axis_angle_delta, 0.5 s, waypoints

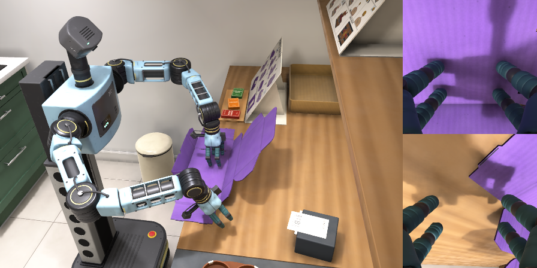R 581 -275 904, 28 35 -90, -67 74 8, 69, tips 18 -42 131, 19 43 131, -19 43 131, -19 -42 131. L 524 43 879, 8 0 -100, 4 100 0, 57, tips 19 37 131, 19 -36 131, -19 -36 131, -19 36 131. Base. Camera 736 -1126 1838, -18 80 -58, 98 18 -6

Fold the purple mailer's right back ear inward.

right position: 6.8 0.7 0.0; rotation: -0.01 -0.59 0.80 24.2; gripper: 6.8; thumb: 0.0 0.1 0.1; index: 0.0 0.0 0.0; middle: 0.0 0.0 0.0; ring: 0.0 0.0 0.0
left position: 0.0 0.1 -0.9; rotation: -0.12 -0.91 0.39 0.5; gripper: 6.6; thumb: 0.1 0.3 0.1; index: 0.0 -0.6 0.0; middle: 0.0 -0.1 0.0; ring: 0.0 0.0 0.0
base: 0.0 0.0 0.0
